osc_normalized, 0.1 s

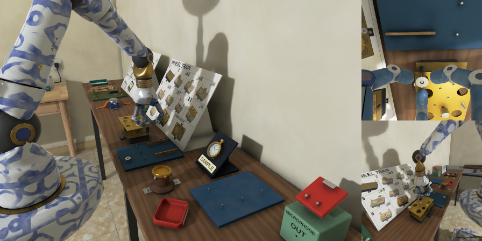R 438 231 930, 0 0 -100, -86 51 0, 26, tips 0 -21 133, 18 11 133, -18 10 133. Base. Camera 189 -604 1303, 39 84 -38, 90 -43 -1

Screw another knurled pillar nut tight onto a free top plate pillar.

[0.003, 0.000, -0.003, 0.002, 0.001, 0.338, 0.63, 0.000, 0.000, 0.000, 0.000, 0.000, 0.000, 0.000, 0.000, 0.000, 0.000, 0.000, 0.000]
